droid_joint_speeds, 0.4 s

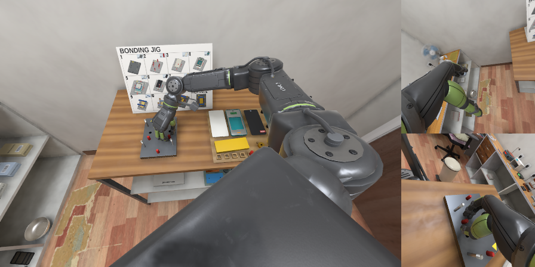R joints 74 44 -93 88 115 -59 -72, 445 -137 40, 0 0 -100, -23 97 0, 22, tips 15 28 124, 24 65 125, 7 65 126, -10 41 64, -22 40 57. L joints 126 70 -74 101 92 -105 31, 402 369 478, 0 0 -100, -100 0 0, 96, tips 15 12 123, 21 -106 124, 4 -106 125, -13 -107 122, -28 -104 102. Torso joints 424. Base. Head -37 56. Camera 79 -41 581, 45 -33 -83, -60 -80 0

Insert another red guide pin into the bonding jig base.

[0.08, 0.14, 0.06, 0.13, 0.03, -0.12, 0.05, 0.77, 0.000, 0.000, 0.000, 0.000, 0.000, 0.000, 0.000, 0.000, 0.000, 0.000, 0.000, 0.000, 0.000, 0.000, 0.006, 0.00, 0.00, 0.00, 0.00, 0.00, 0.00, 0.00, 0.00, 0.000, 0.000, 0.000, 0.000, 0.000, 0.000, 0.000, 0.000, 0.000, 0.000, 0.000, 0.000, 0.000, 0.000, 0.000, 0.000, 0.000, 0.000, 0.000, 0.00, 0.00]
